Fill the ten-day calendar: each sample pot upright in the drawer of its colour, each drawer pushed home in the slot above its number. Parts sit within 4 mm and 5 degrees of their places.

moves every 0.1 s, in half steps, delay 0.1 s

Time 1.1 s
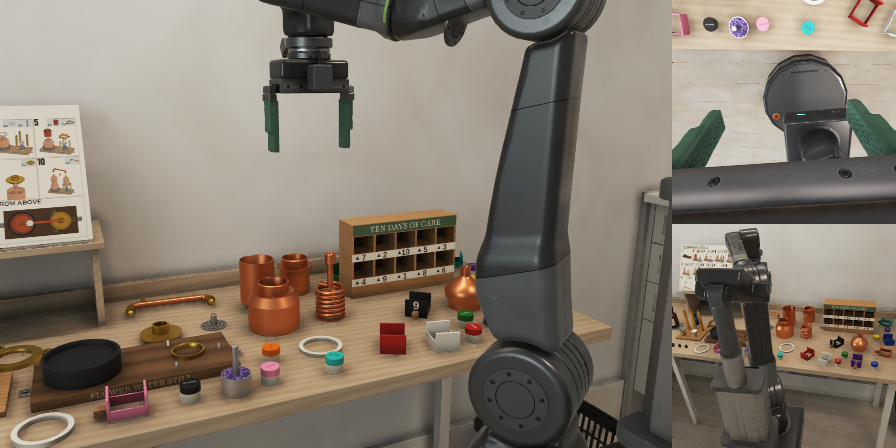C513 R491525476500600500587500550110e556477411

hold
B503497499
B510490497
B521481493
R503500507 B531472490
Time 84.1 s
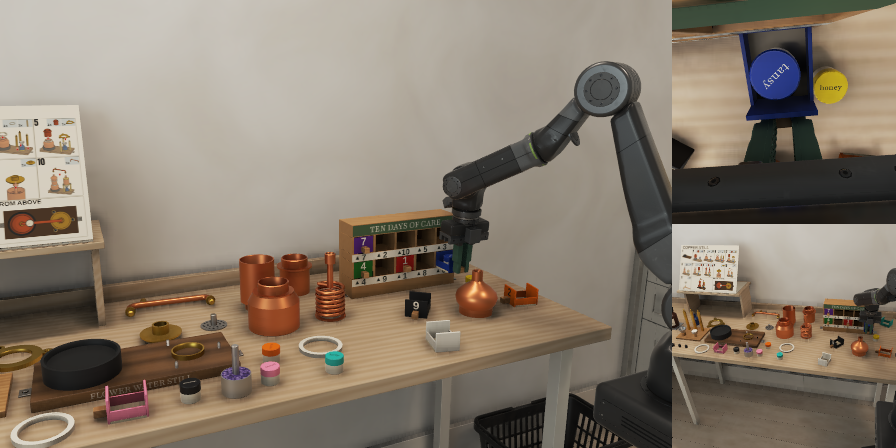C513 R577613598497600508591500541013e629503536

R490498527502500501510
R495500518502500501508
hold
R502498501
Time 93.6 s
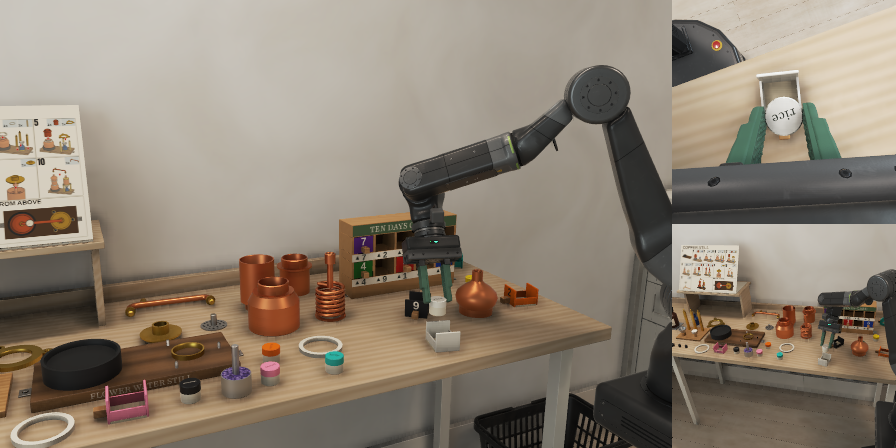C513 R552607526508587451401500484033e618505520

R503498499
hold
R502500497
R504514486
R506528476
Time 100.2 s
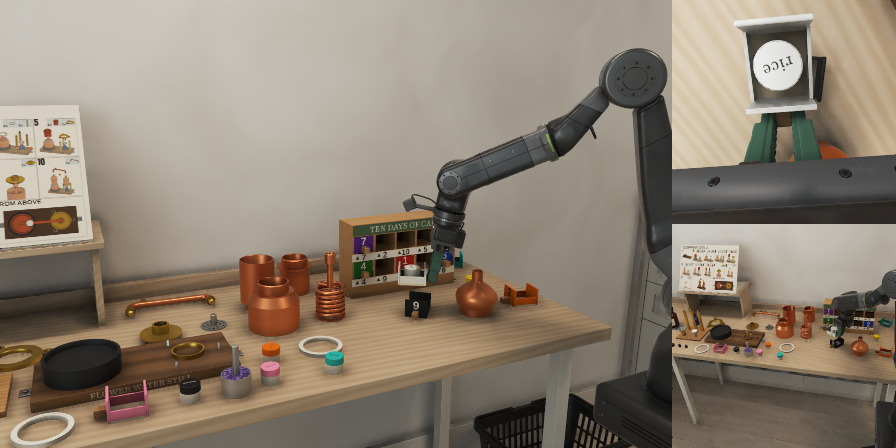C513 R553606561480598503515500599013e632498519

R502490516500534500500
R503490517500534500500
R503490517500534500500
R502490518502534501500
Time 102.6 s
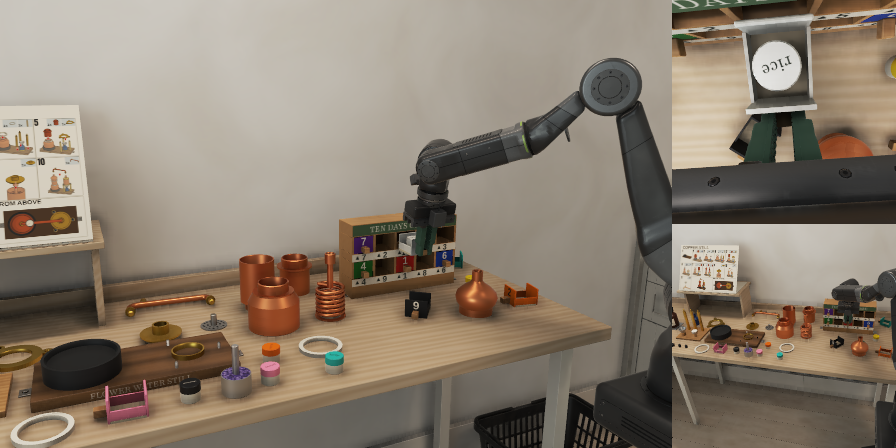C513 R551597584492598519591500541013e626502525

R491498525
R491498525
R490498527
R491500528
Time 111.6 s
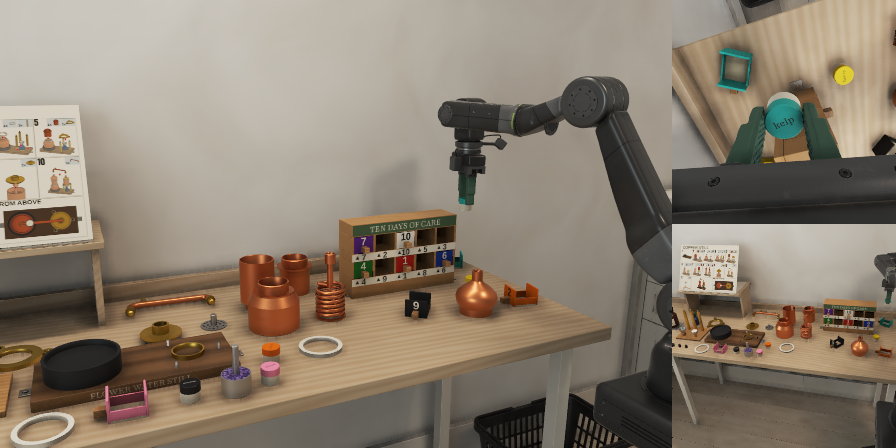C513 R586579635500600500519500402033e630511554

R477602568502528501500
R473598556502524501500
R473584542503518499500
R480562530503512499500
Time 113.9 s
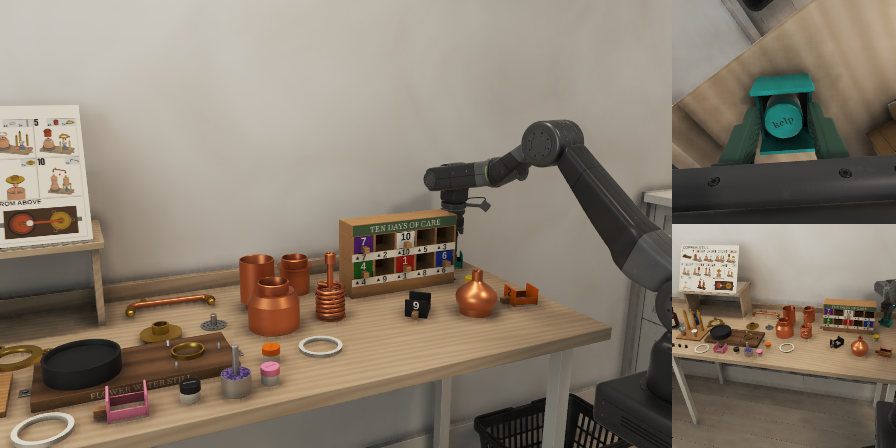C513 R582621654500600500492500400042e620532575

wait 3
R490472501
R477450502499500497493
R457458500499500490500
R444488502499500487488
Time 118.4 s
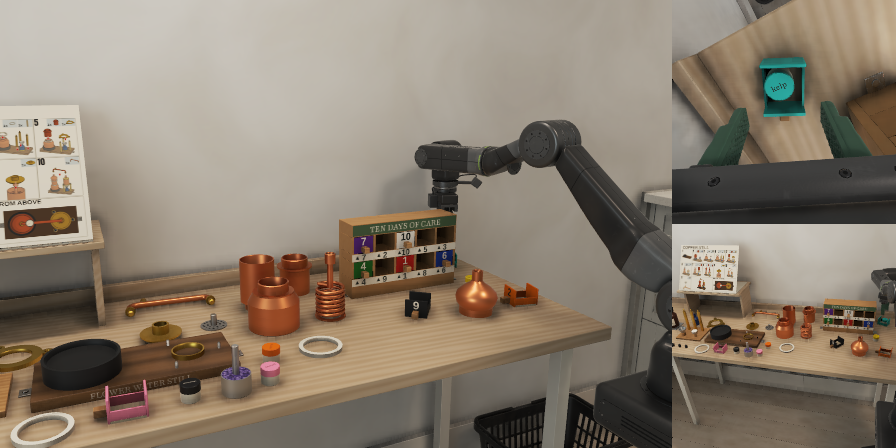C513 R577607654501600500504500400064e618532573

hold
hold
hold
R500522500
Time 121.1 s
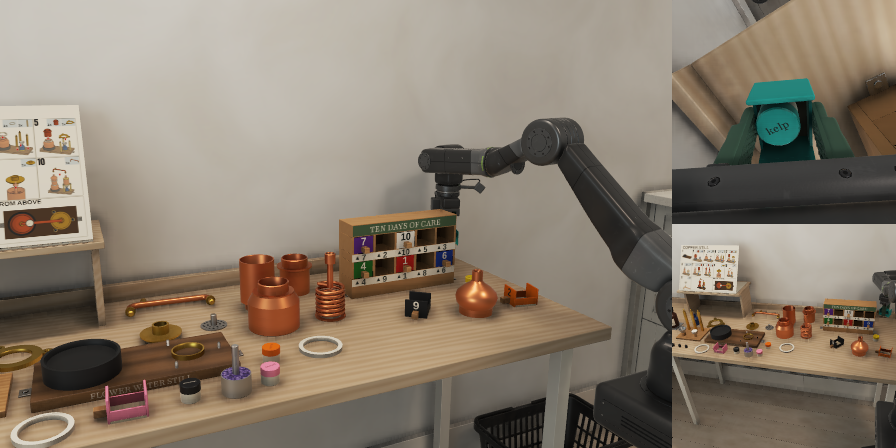C513 R578607654500600500501500400046e619530572

R503430495
R503432495
R502434497
R502436497
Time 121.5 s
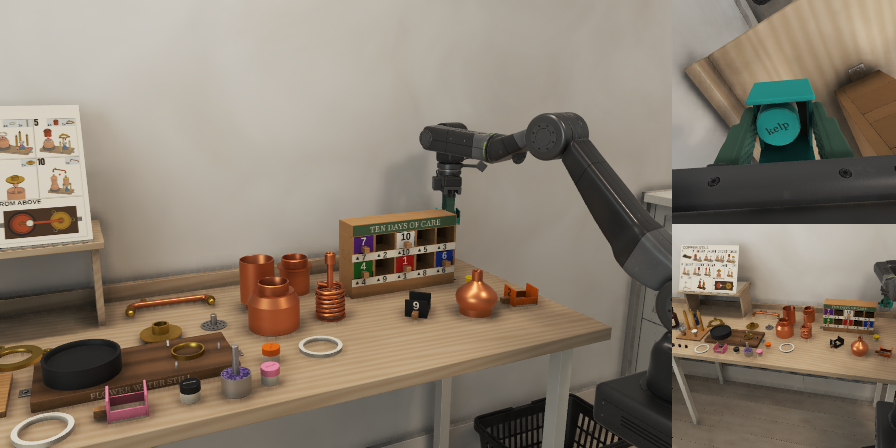C513 R578592653500600500501500400046e620527570

R503440495
R504440493
R505442492
R507440490
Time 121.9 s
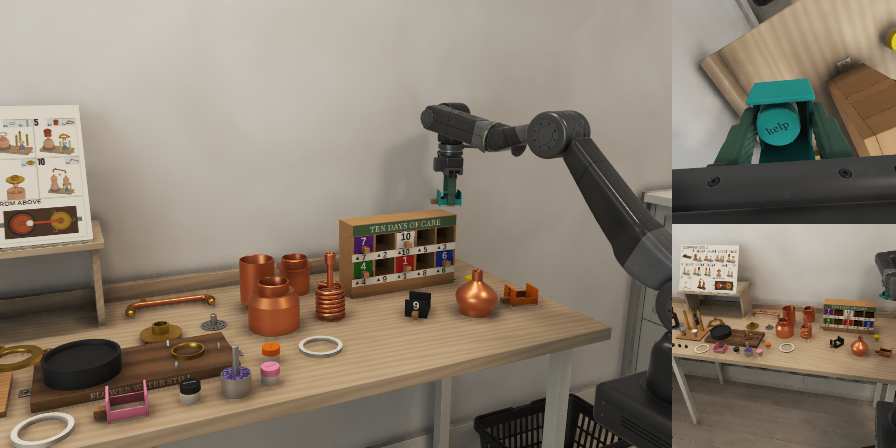C513 R579579652500600500501500400046e621527570

R507444486
R514462471
R519482460
R515492469
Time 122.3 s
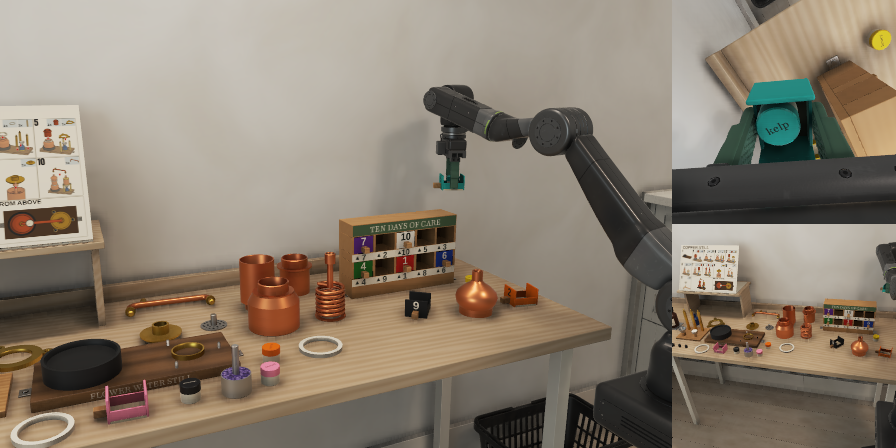C513 R580568649500600500501500400046e622523567

hold
hold
hold
hold
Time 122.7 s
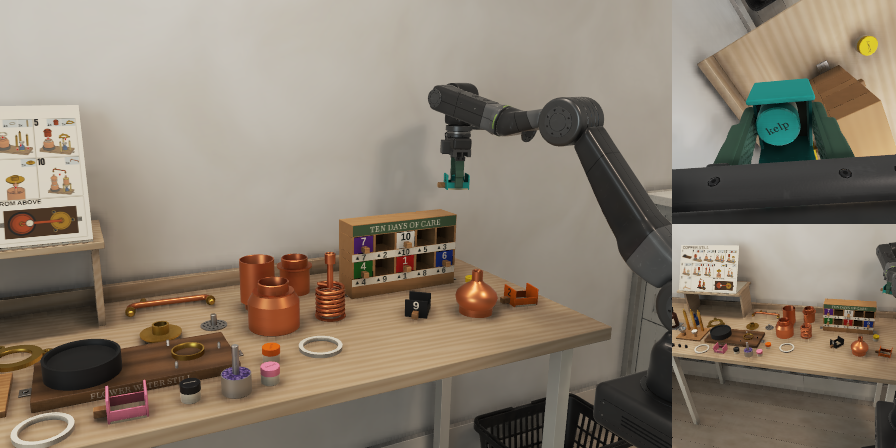C513 R582568645500600500501500400046e624519564

B499504500
B499510500
B498518500
B497526500
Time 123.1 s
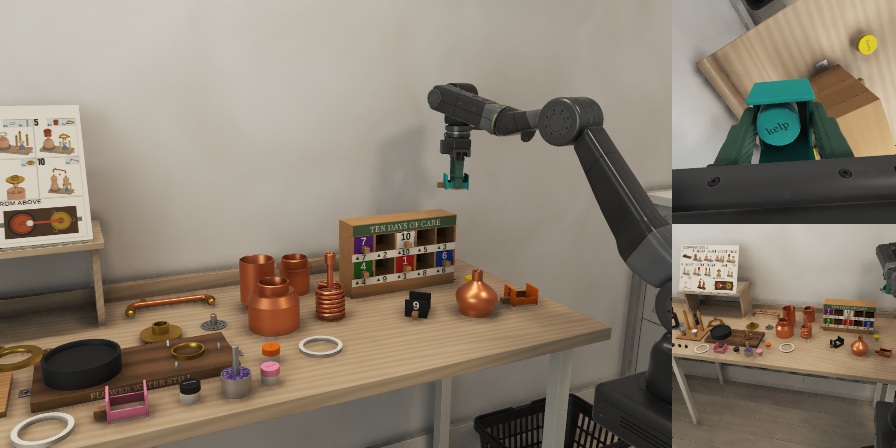C513 R581568645500600500501500400046e623519563

B495533500
B494539500
B493545499
B493551499
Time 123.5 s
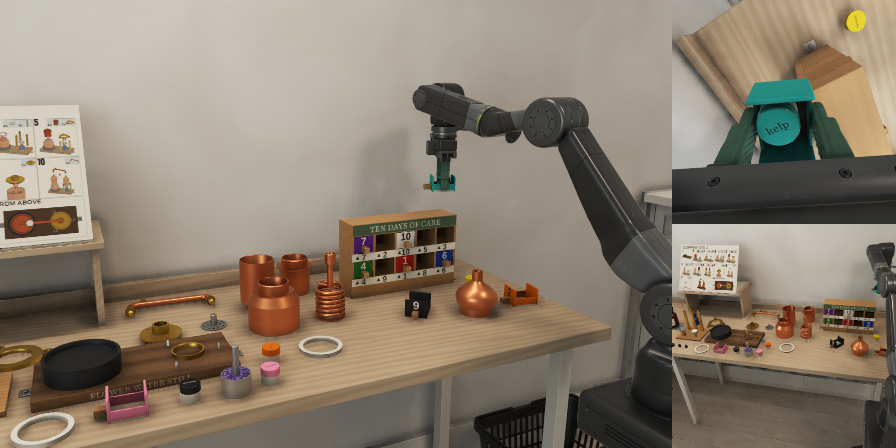C513 R569568637500600500501500400046e612519556

B493556500
B492560500
B491564500
B490568499
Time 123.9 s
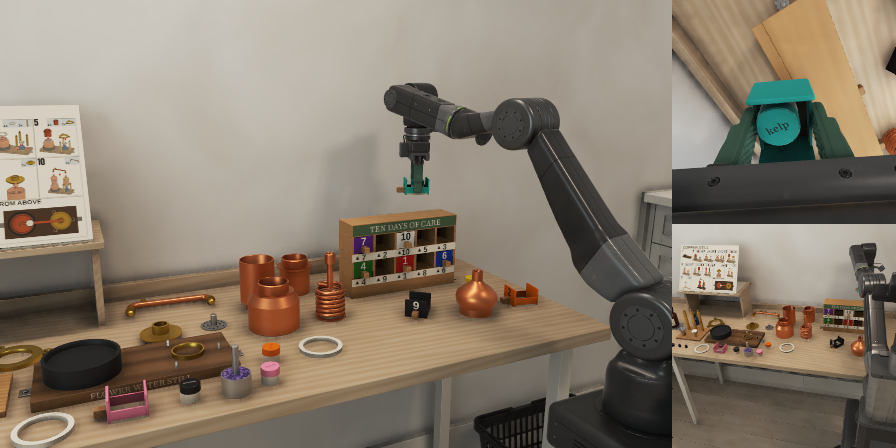C513 R549568625500600500501500400046e592519543

B490570499
B490572499
B490572500
B490573500
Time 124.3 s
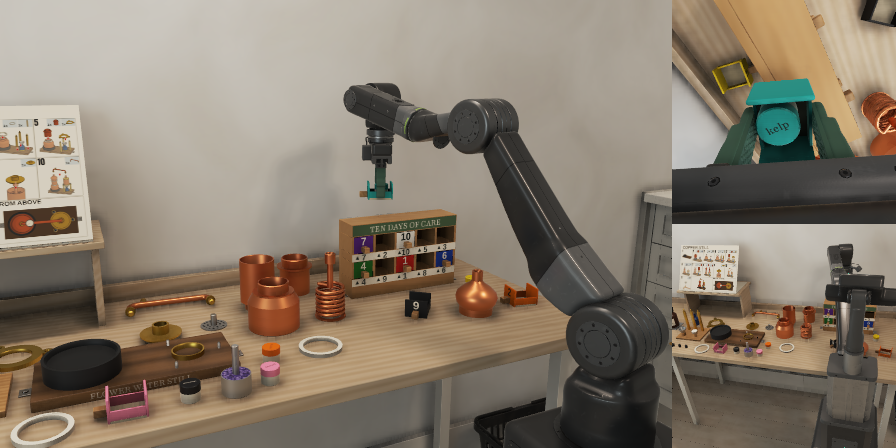C513 R524568609500600500501500400046e567519527

B490572500
B490570499
B491568499
B491565500
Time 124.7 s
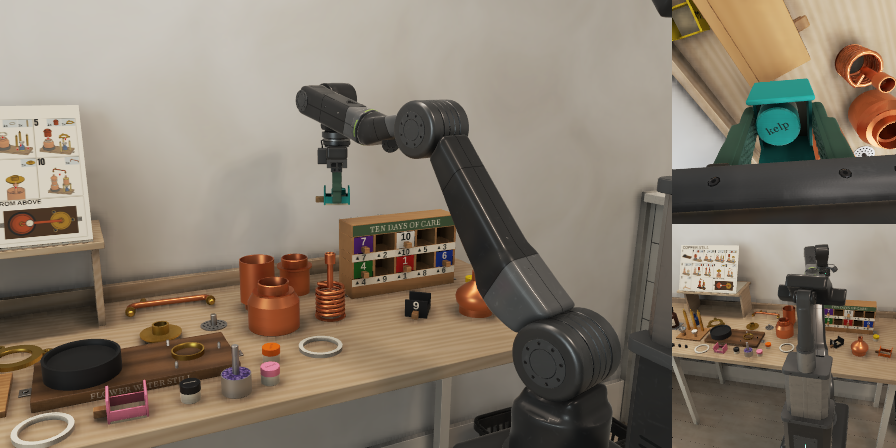C513 R498568592500600500501500400046e540519511

B492562500
B492557500
B493552499
B493546500
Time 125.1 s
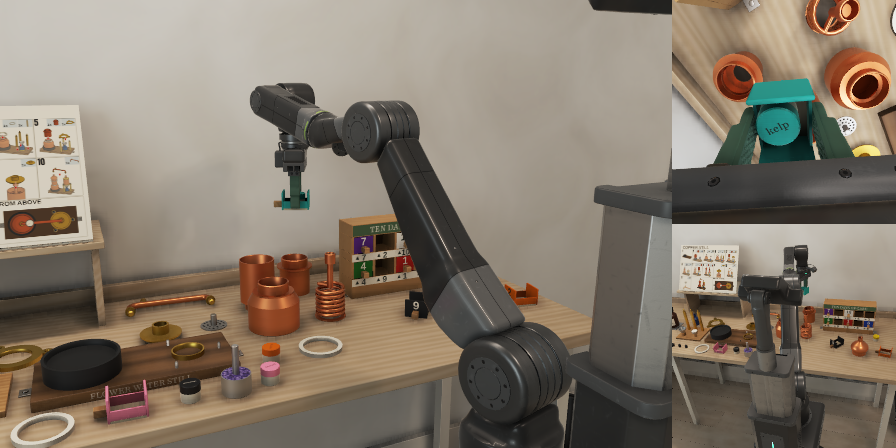C513 R475568578500600500501500400046e517519497

B494540500
B495534500
B497527499
B498520500
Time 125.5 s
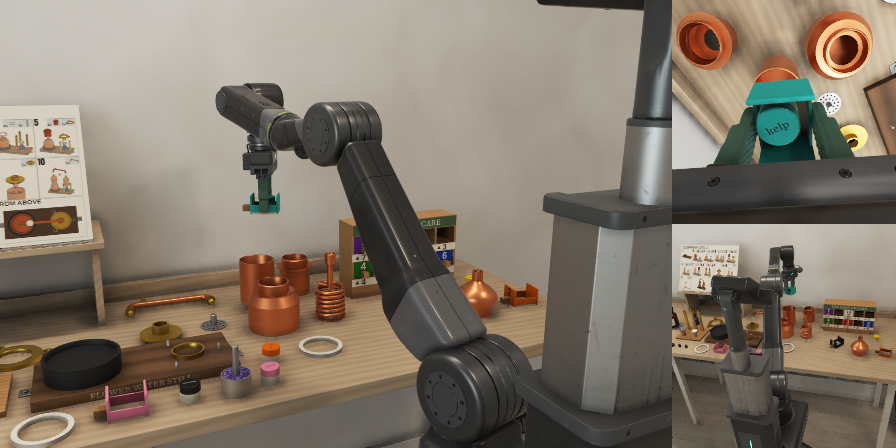C513 R460568569500600500500500400046e502519487

B498512500
hold
hold
hold
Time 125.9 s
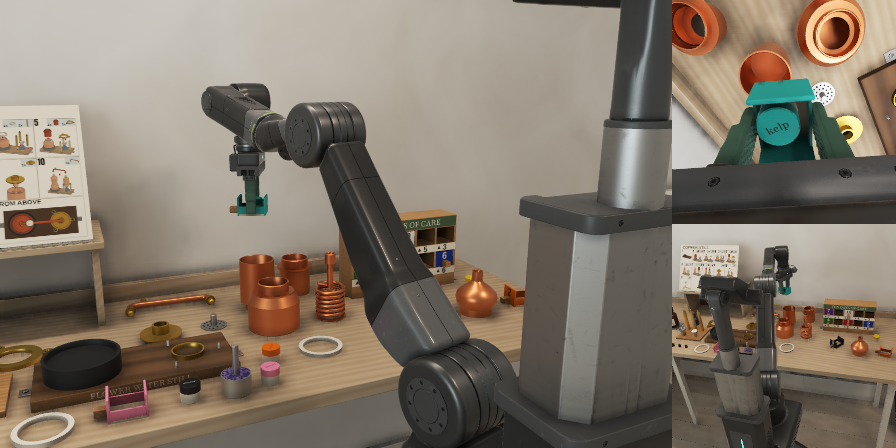C513 R455568566500600500500500400046e497519484

hold
hold
hold
hold
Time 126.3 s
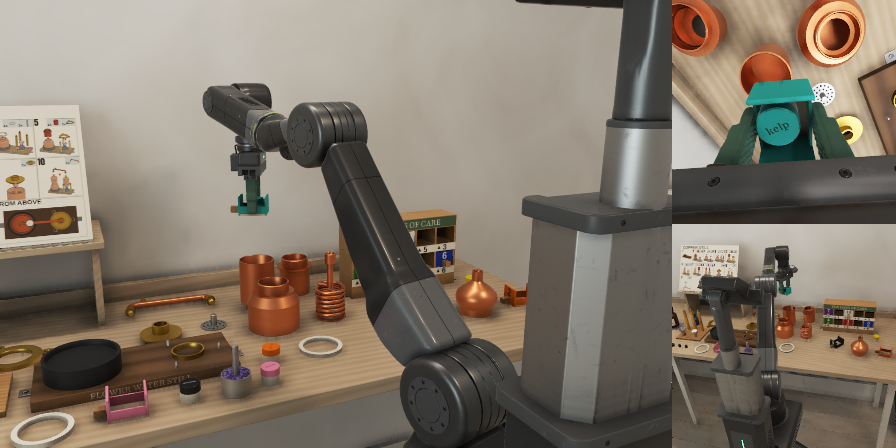C513 R455568566500600500500500400046e498519484

R539498492500494500500
R575498484500488500500
R601494480500482500500
R606498481500478500500
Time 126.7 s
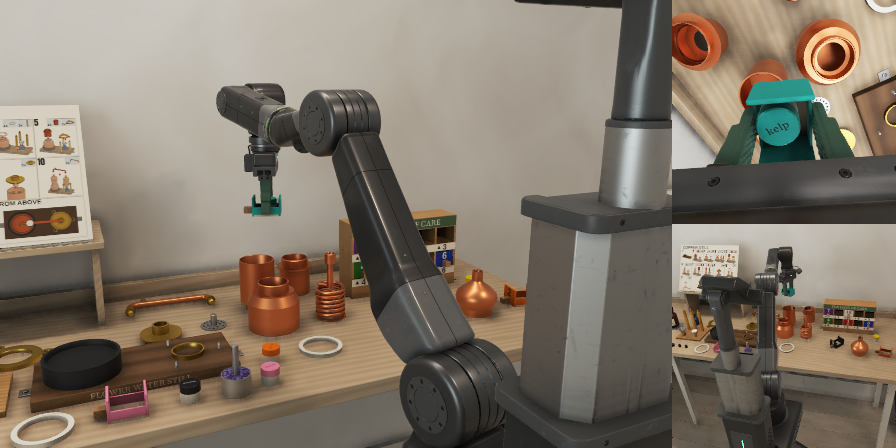C513 R465568564500600500506500400046e503515481

R609500480500474500500
R610498479500472500500
R611498480500470500500
R610502479500468500500
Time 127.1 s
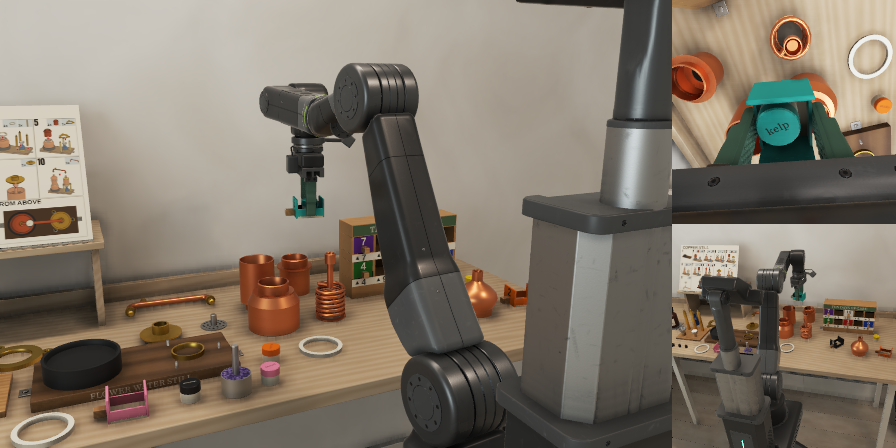C513 R489568560499600500526500403046e516505473

R607514479501466498500
R601530480501466498500
R588552483498466499500
R572574485498466499500
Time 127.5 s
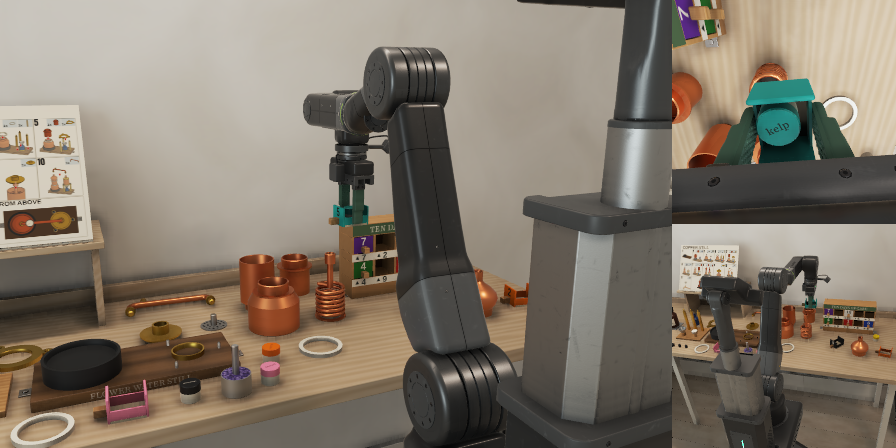C513 R511573556499600500549500413046e526500466

R553590489501466498500
R534600491501468498500
R520606494500470500500
R514606497500472500500
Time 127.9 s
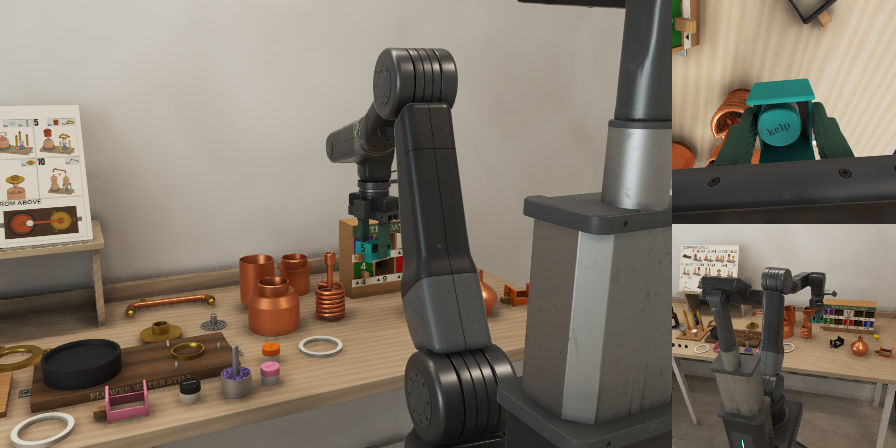C513 R521593555500600499569500427046e529500468

R512606496500476500500
R510602495502480501500
R507586497502486501500
R504564498
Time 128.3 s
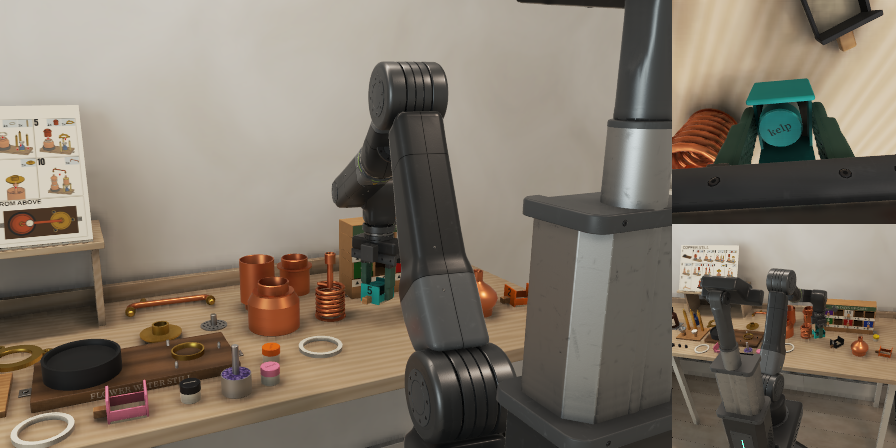C513 R523616554500600499580500440046e528505477

R501534498500498500500
R501510498
hold
hold
R499498497
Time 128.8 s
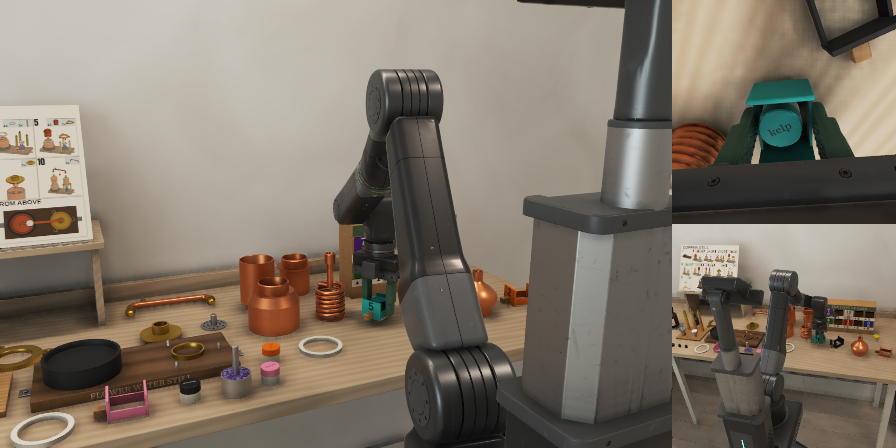C513 R524622554499600499581500441046e527507481

hold
R499504497
R498516499501500498500
R498518499501500498514
R499510497
R501500498
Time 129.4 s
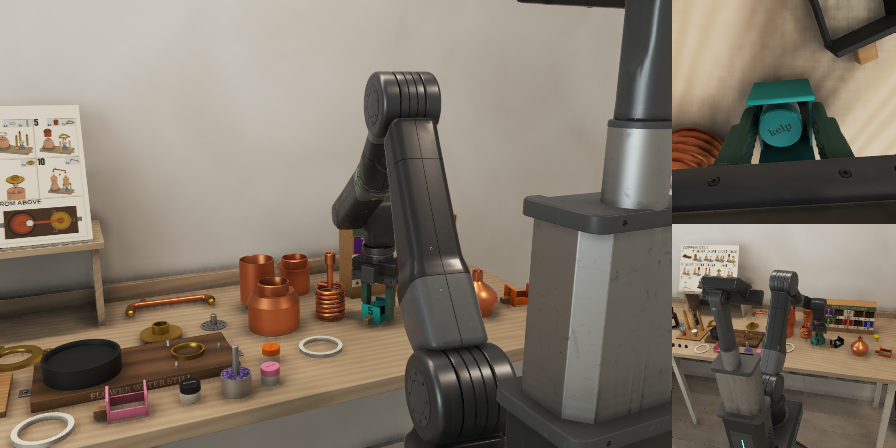C513 R523625554500600500581500441046e526508482

hold
hold
hold
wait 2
R498474496500500500493
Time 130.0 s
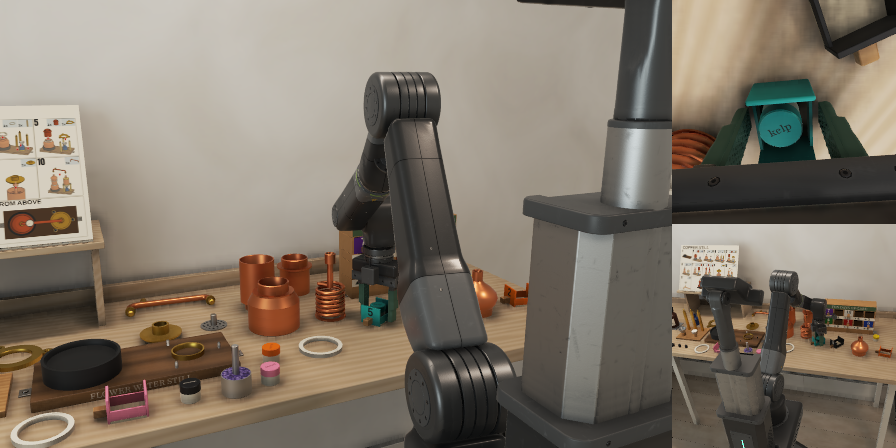C513 R524625554500600500581500441060e526508482

R495452497500500500486
R497458498
R499484502
R502508504
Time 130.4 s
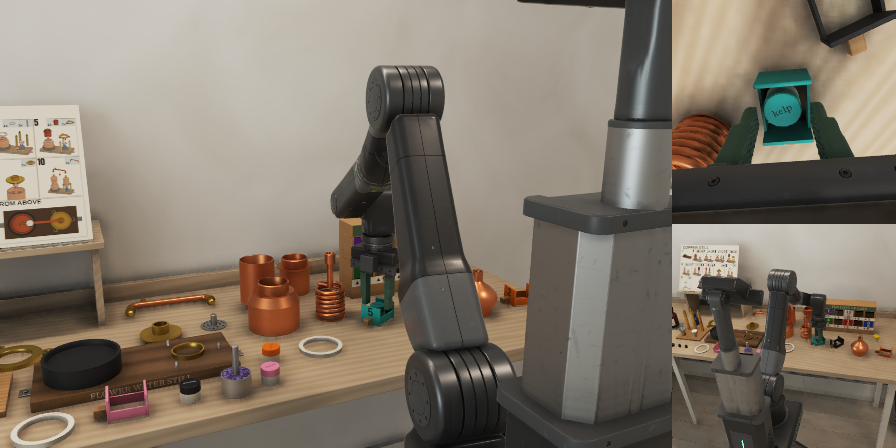C513 R523618554500600500581500441046e527506479

R504520505
R503514502
R501504498
hold
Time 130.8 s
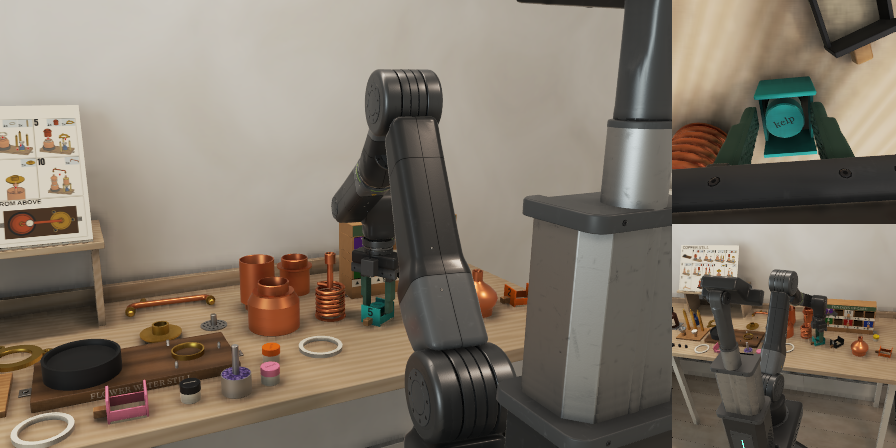C513 R523621555500600500581500441046e527507481

R499500497500500500481
hold
hold
hold
hold
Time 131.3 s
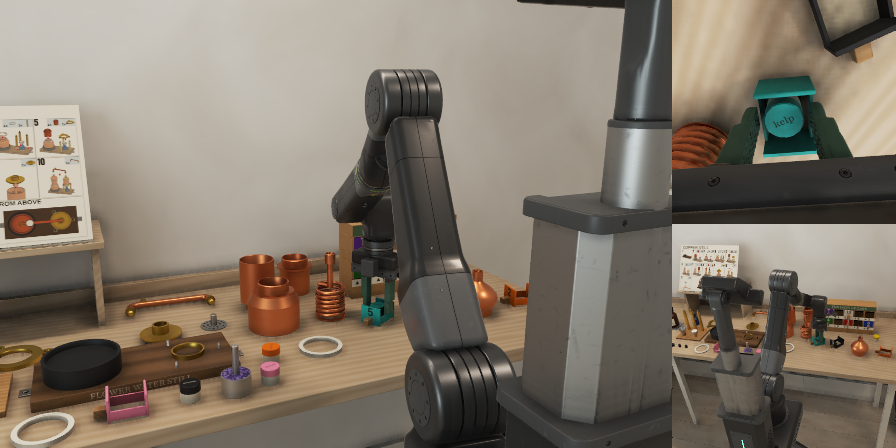C513 R523621555500600500581500441034e527507481

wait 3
R501496498
R501494498
R502494494
R499498490
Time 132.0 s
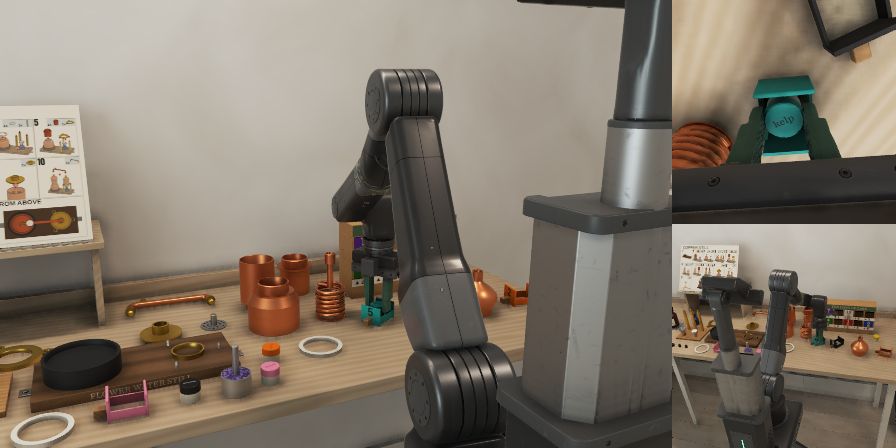C513 R523621555500600500581500441033e527507481

hold
R501502496502500501510
hold
hold
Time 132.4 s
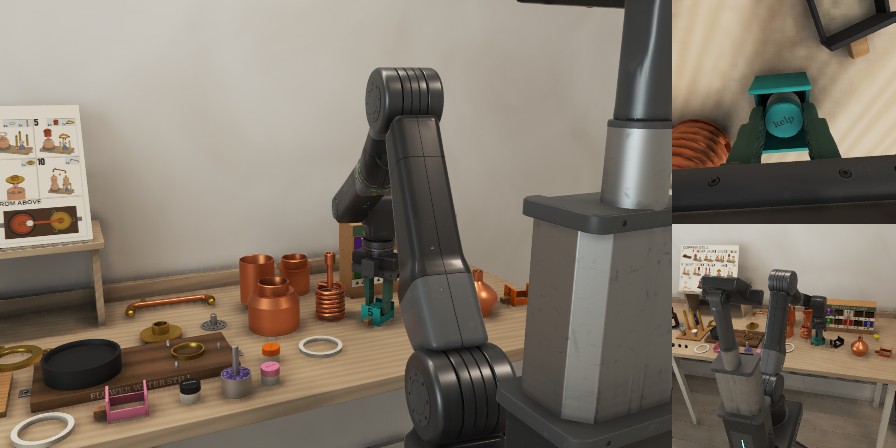C513 R524621554500600500581500441033e527507480

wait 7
R498500499
hold
hold
hold
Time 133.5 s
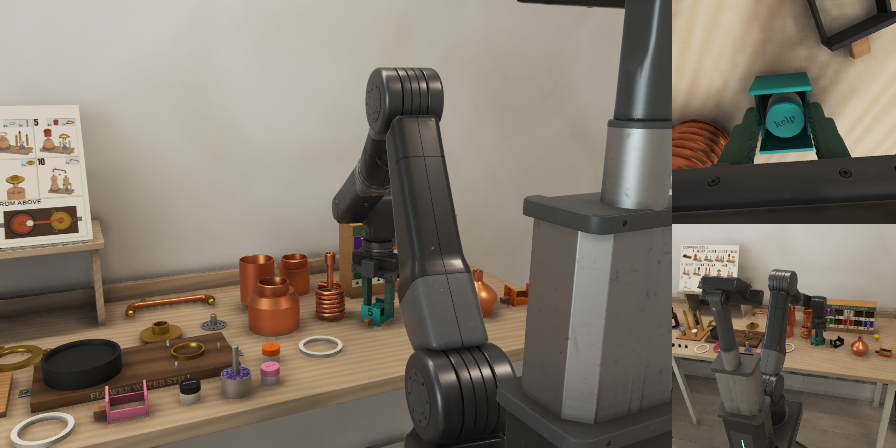C513 R523621554500600500581500441043e527507480

R495470490502500497500
R487446480506500494493
R474454464517500489500
R467486455523500484488
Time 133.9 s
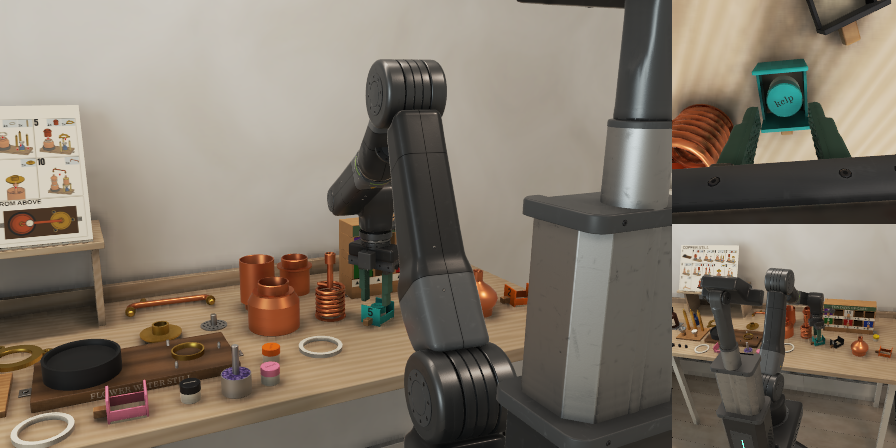C513 R521614551503600504581500441043e527504475

R474524464520500484500
R487552480514500490485
R497558493
R502544501503500499500
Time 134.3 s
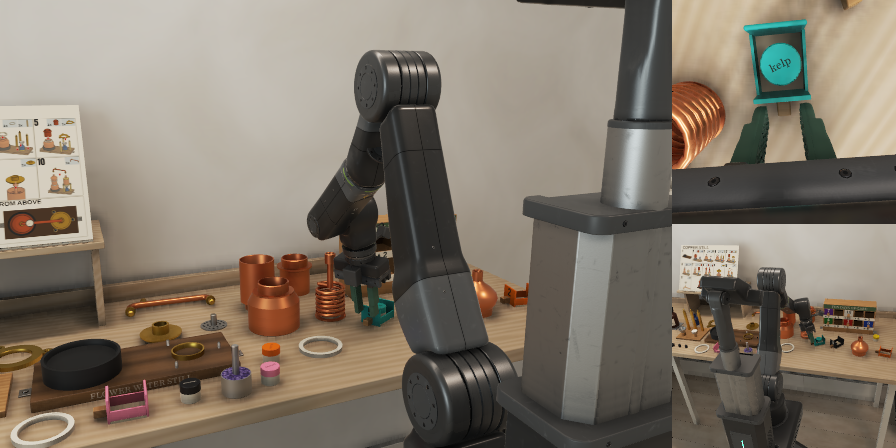C513 R517621545512598516581500441028e523501468

R503524502
hold
hold
R501498498500500500472
hold
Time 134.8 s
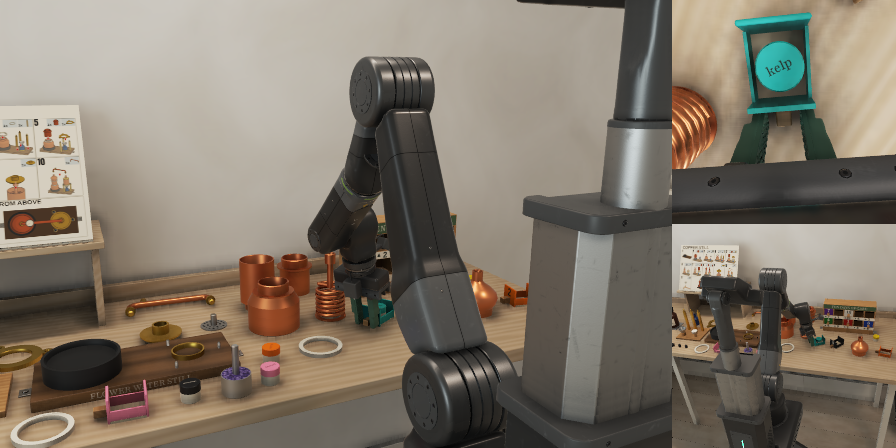C513 R517626545512598517581500441028e521503471

hold
hold
hold
hold
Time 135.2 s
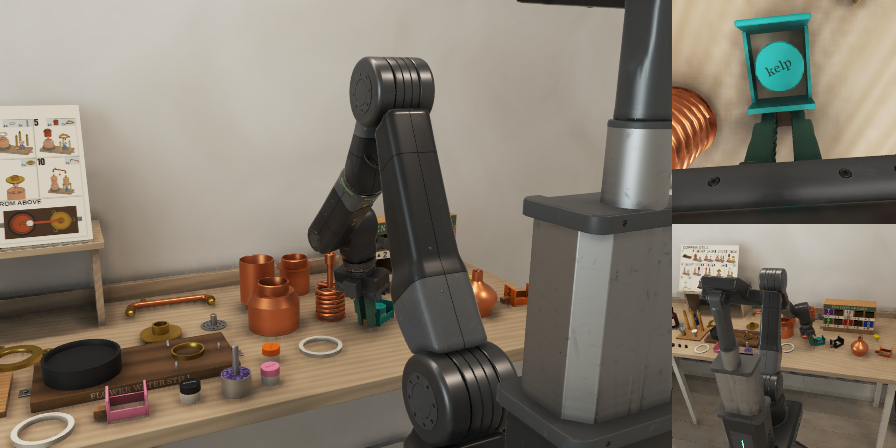C513 R517626545512598517581500441012e521503471

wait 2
R505468503500496500500
R512438508500490500500
R525422516500480500500
R536422526500472500500
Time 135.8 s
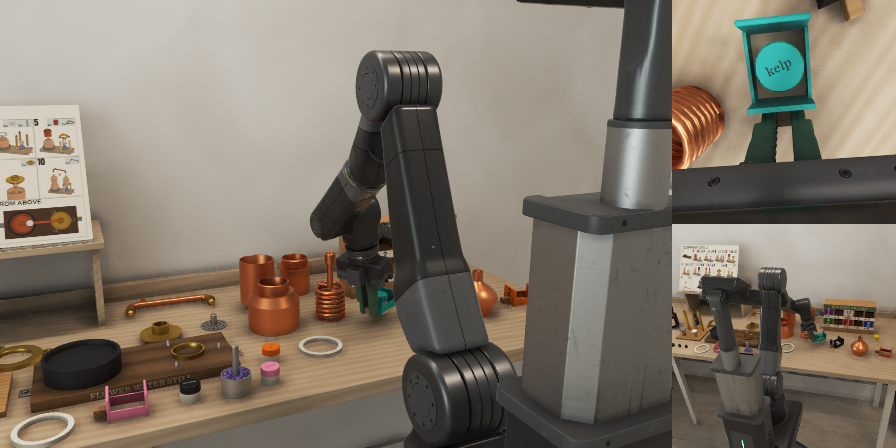C513 R520615547511598518585500448012e525500466

R541428529500468500500
R541438529501468498500
R542450530501468498500
R544460531500468500500
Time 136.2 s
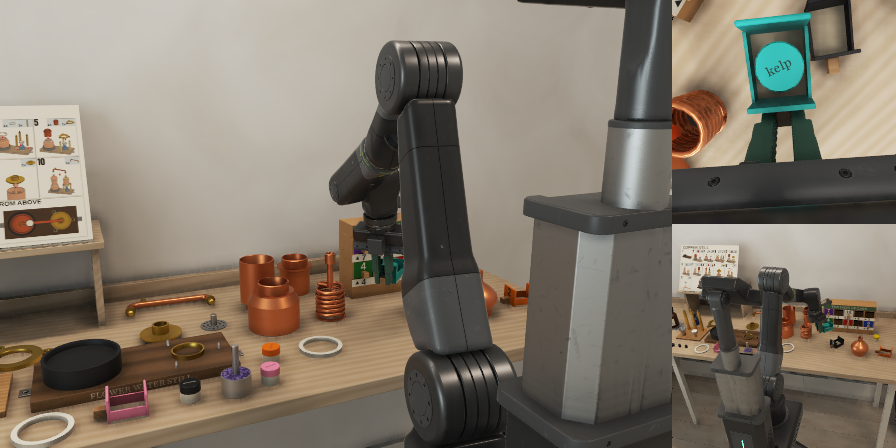C513 R527603553507598520594500467012e530498463

R547470533500468500500
R546480535500468500500
R546488535501470498500
R546490535501470498500
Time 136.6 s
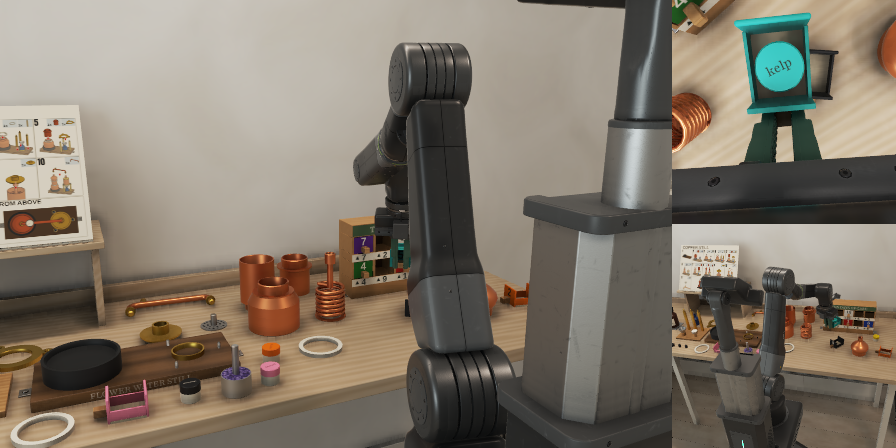C513 R537598561502598520599500490012e534499465

R549494535500470500500
R549498535500470500500
R548498536503472499500
R548498536503472499500
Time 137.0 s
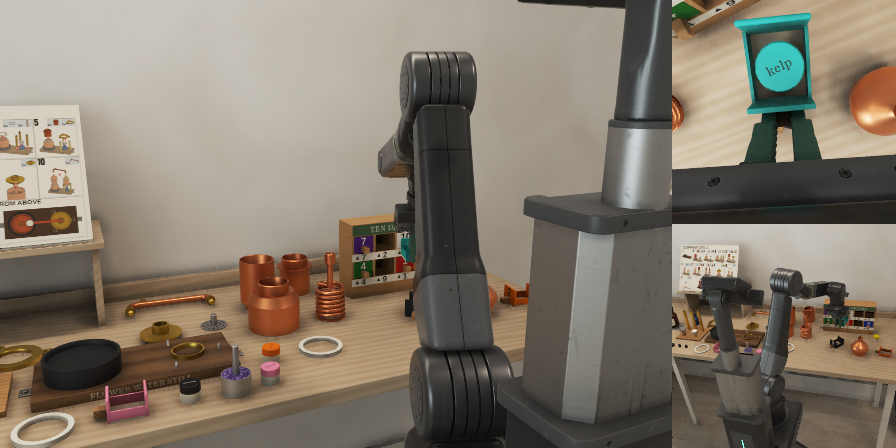C513 R547597569497598520599500512012e538501472

R551498536500474500500
R551498536500474500500
R553498540501476498500
R552498541501478498500
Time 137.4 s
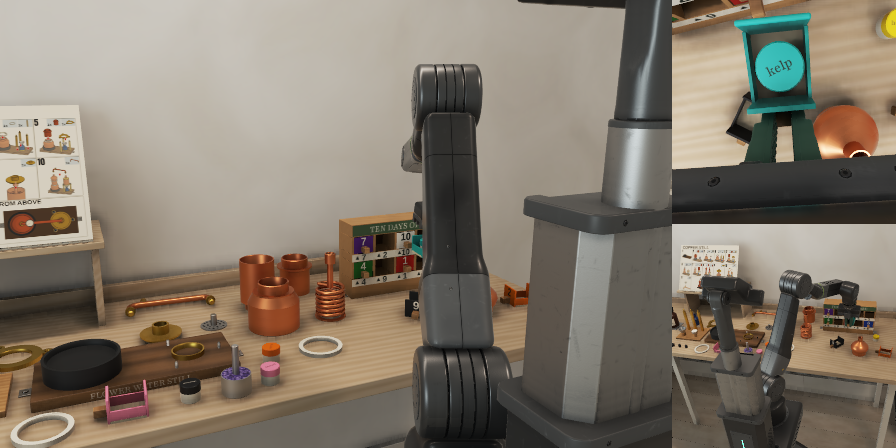C513 R558597577493598520595500531012e543505480

R539500547500484500500
R523502546500492500500
R507500529501496498500
hold
